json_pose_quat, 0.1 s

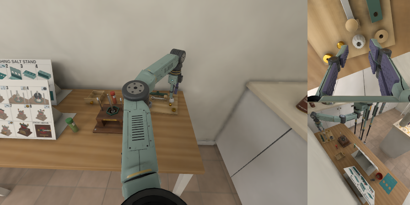R 880 -123 77, 0 0 -100, 88 -48 0, 41. Base. Camera 241 1 534, 76 0 -64, 1 -100 0
{"arm": {"position": [0.880, -0.123, 0.077], "rotation": [0.000, -0.860, -0.510, 0.000], "gripper": 0.041}, "base": [0.000, 0.000, 0.000]}

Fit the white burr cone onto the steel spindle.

{"arm": {"position": [0.881, -0.123, 0.058], "rotation": [-0.001, -0.860, -0.510, -0.003]}}
